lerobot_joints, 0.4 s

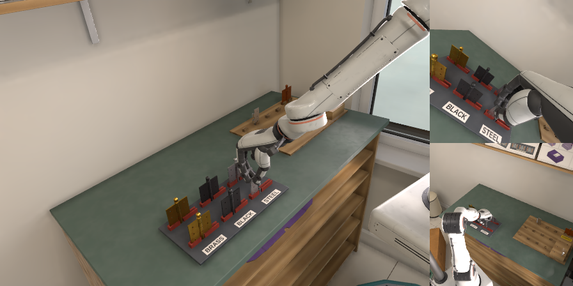R joints -47 6 130 -78 25 89, 467 347 86, 7 2 -100, 96 27 8, 1, tips 21 56 177, 33 78 178, 9 78 178, -15 61 80, -31 59 72. Torso joints 526. Base. Camera -154 782 671, 76 -39 -51, -51 -85 -11
{"j1.pos": -47.0, "j2.pos": 5.7, "j3.pos": 130.2, "j4.pos": -77.8, "j5.pos": 24.7, "j6.pos": 88.7, "grip.pos": 1, "thumb_x.pos": 21.0, "thumb_y.pos": 55.6, "thumb_z.pos": 176.5, "index_x.pos": 33.4, "index_y.pos": 78.2, "index_z.pos": 178.0, "middle_x.pos": 8.7, "middle_y.pos": 77.6, "middle_z.pos": 178.1, "ring_x.pos": -14.7, "ring_y.pos": 60.8, "ring_z.pos": 79.5, "little_x.pos": -31.2, "little_y.pos": 59.4, "little_z.pos": 71.9, "t1.pos": 525.9, "forward.pos": 0.0, "left.pos": 0.0, "turn_left.pos": 0.0}

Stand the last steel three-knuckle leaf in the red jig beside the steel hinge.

{"j1.pos": -46.9, "j2.pos": 3.7, "j3.pos": 129.7, "j4.pos": -72.5, "j5.pos": 25.7, "j6.pos": 82.5, "grip.pos": 13, "thumb_x.pos": 21.0, "thumb_y.pos": 44.9, "thumb_z.pos": 176.5, "index_x.pos": 32.9, "index_y.pos": 89.3, "index_z.pos": 177.9, "middle_x.pos": 8.7, "middle_y.pos": 88.7, "middle_z.pos": 178.0, "ring_x.pos": -14.7, "ring_y.pos": 59.8, "ring_z.pos": 81.5, "little_x.pos": -31.2, "little_y.pos": 58.4, "little_z.pos": 73.9, "t1.pos": 526.0, "forward.pos": -0.2, "left.pos": 0.2, "turn_left.pos": 0.0}
